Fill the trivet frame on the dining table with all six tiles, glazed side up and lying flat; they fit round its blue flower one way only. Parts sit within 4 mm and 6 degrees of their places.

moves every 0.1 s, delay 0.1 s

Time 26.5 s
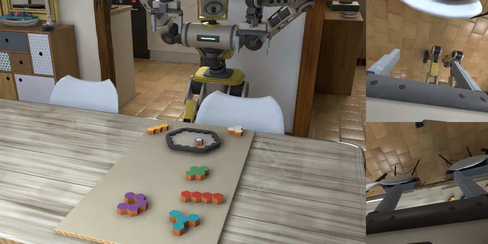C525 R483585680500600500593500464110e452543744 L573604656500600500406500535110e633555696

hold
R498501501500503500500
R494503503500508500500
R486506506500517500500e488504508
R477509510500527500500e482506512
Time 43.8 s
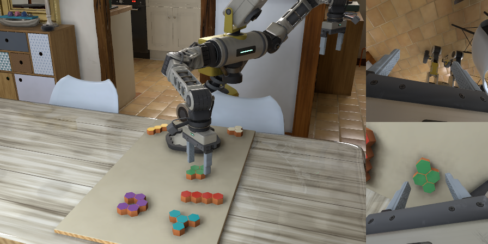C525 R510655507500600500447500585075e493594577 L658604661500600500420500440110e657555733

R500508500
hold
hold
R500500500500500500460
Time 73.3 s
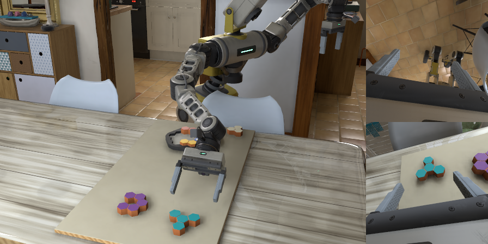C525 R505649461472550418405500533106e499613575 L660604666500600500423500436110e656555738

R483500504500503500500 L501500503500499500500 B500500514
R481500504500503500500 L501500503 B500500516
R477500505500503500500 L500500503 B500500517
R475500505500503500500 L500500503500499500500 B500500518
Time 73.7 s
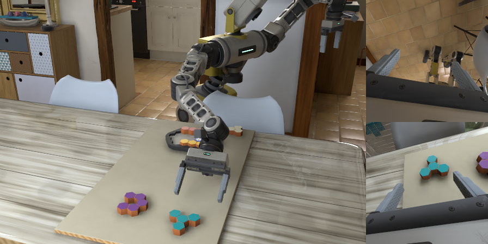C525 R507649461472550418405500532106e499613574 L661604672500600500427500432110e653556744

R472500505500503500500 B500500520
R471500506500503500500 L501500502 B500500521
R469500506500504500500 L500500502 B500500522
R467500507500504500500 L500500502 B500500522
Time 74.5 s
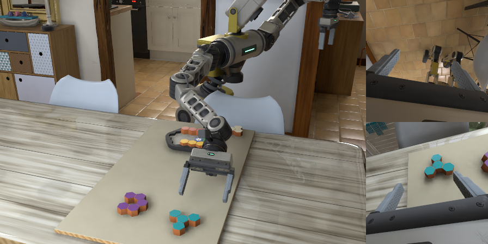C525 R510649460473550417405500531106e498611572 L662604687500600500437500422110e646556757

R462500508501505500500 B500500524
R461500508501505500500 B500500524
R461500507500505500500 B500500524
R461501507500505500500 B500500523
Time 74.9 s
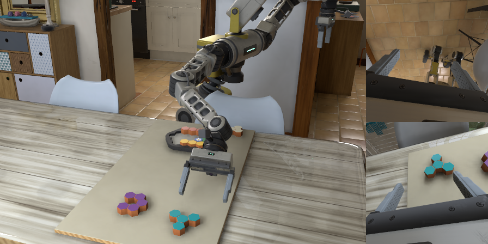C525 R509649460473550418405500531106e498609572 L662604697500600500444500417110e640556765

R463501508500504500500 B500500523
R462500508500504500500 L500500499 B500500522
R463499507500505500500 B500500521
R464500507500505500500 L500500499 B500500520
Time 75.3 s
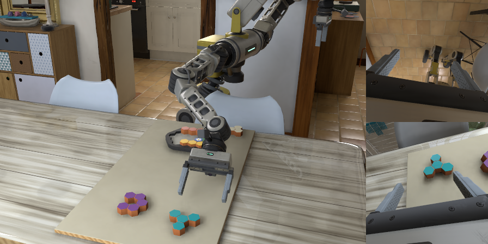C525 R508648460473550418405500531106e498606572 L662604704500600500450500414110e635556771

R466501507500504500500 L500500498 B500500520
R468500507500504500500 L500500498500501500500 B500500518
R470500506500504500500 L501500498 B500500516
R470500506500504500500e488495506 L501500498 B500500515
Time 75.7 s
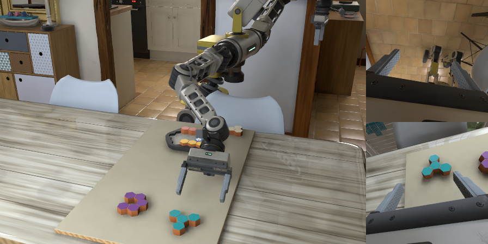C525 R507649461472549418405500532106e499602572 L661604709500600500454500411110e631556774

R472500505500504500500e488498507 L500500497500501500500 B500500514
R476500505501503500500 L500500497 B500500512
R478500504501502500500 L501500497 B500500510
R481500504500502500500 L501500497500501500500 B500500508
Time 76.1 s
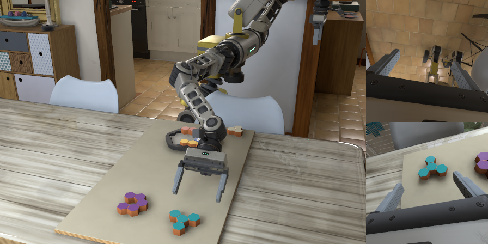C525 R505649461472550418406500533106e499602572 L660604712500600500456500410110e628556776

R483500504500503500500 L500500497 B500500506
R487500503500502500500 L500500497 B500500505
R489500502 L501500497500501500500
R491500502500501500500 L501500497
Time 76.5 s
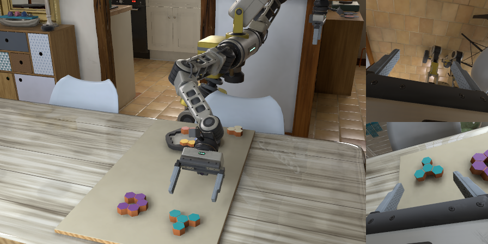C525 R502649462471550418406500534106e499600573 L660604712500600500457500410110e627555776

R493500501 L501500497
R496500501
L500500499
R498500501 L500500499500501500500
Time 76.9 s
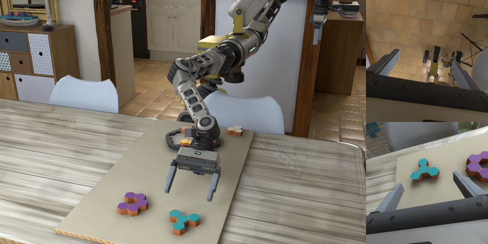C525 R500649462470550419406500535106e498599573 L661604711500600500456500410110e627555775

hold
R499500500500501500500
hold
hold
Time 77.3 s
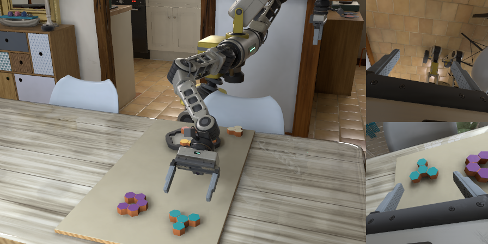C525 R499649462469550419406500535106e498599574 L661604711500600500455500411110e627555775

R500503495
R501506489499499501500
R500510482498499501500
R498512479
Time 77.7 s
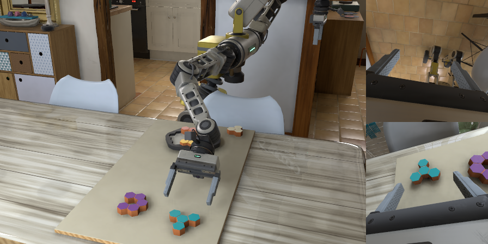C525 R499651458470549418406500535106e503602570 L661604711500600500455500411110e627555775

R497513480
R496513483
R496510488499499501500
R497507493
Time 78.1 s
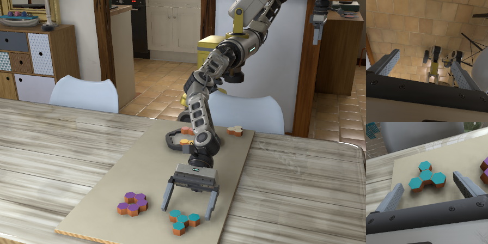C525 R498656451470548417406500534106e515610565 L661604711500600500455500411110e627555775

hold
R500501499
hold
R501500500500500500460
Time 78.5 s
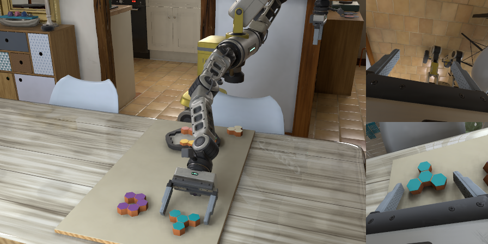C525 R497657450470547417406500534106e517612565 L661604711500600500455500411110e627555775

R500500500500500500460
R500500500500500500460
R500500500500500500490
R500500500500500500490
R500500500500500500490
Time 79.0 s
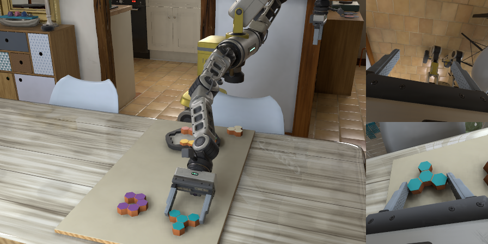C525 R497657450470547417406500534081e517612565 L661604711500600500455500411110e627555775

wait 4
R500493500
R500486501
R501485505500502500500
R505490511500503499500
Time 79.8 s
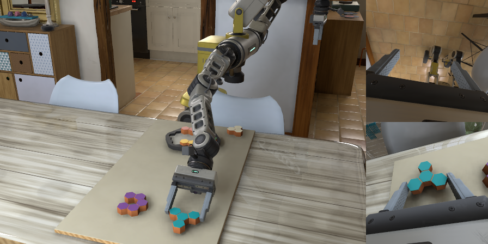C525 R497654450470548417406499534081e515610565 L661604711500600500455500411110e627555775

R510494522500506500500
R514496532500509500500
R517497539499510500500
R518498542500511500500
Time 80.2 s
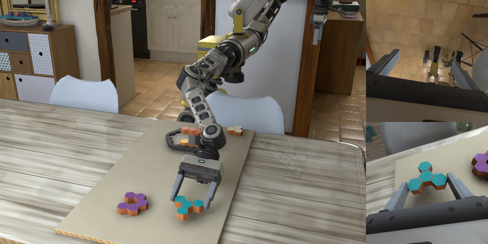C525 R501651459463548420409500542081e505603570 L661604711500600500455500411110e627555775

R518499543500511500500
R519501543500512500500
R518501543500512500500
R519501543501512500500e498502501
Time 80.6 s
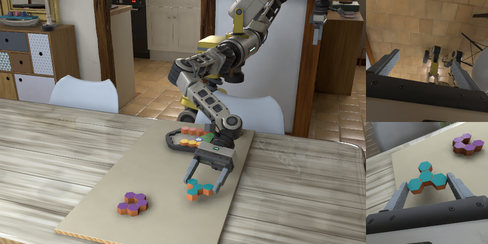C525 R511651480449547428419500558081e498599573 L661604711500600500455500411110e627555775

R518501544501512500500e501504499
R519502543501512500500e504504497
R517505541501511500500
R516508537501510500500
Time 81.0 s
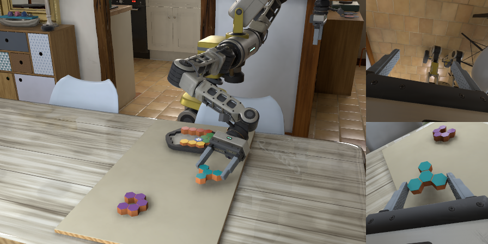C525 R518650496439547436428501569081e498600573 L661604711500600500455500411110e627555775

R512511527501508500500
R507513517501505501500
R503513508
R501510503500501500500
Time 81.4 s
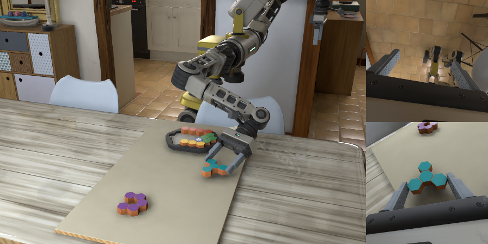C525 R523655508432547444436500577081e502602571 L661604711500600500455500411110e627555775

R500506500
hold
hold
R500501500500500500512
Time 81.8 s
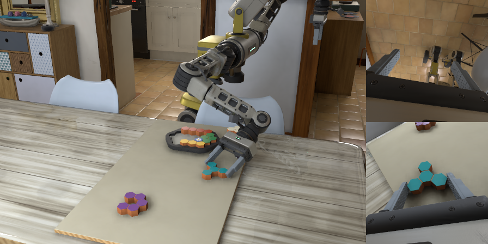C525 R523657509432547444437500578081e503602571 L661604711500600500455500411110e628555775

hold
hold
hold
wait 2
R500498500
